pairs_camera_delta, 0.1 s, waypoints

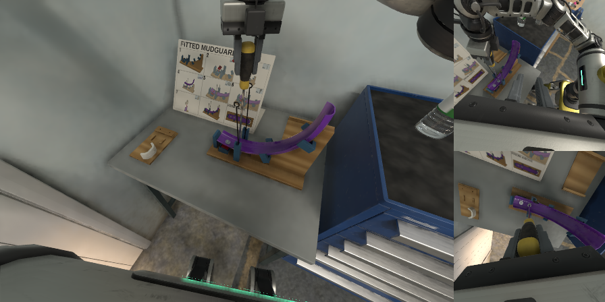R 45 -196 385, 0 63 78, 99 -8 7, 29. L -95 -188 159, 78 45 44, -5 74 -67, 25. Base. Head 9 51. Camera 1265, 0 -63 -78

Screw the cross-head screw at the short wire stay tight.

R: position x=-1 y=+1 z=+0 rotation rx=+0.0 ry=-0.1 rz=-0.1 grip=-10 | L: position x=+0 y=+0 z=-1 rotation rx=-0.4 ry=-0.2 rz=+0.0 | base forward=+0 left=+0 turn_left=+0.0 | head pan=+0.6 tilt=+0.0
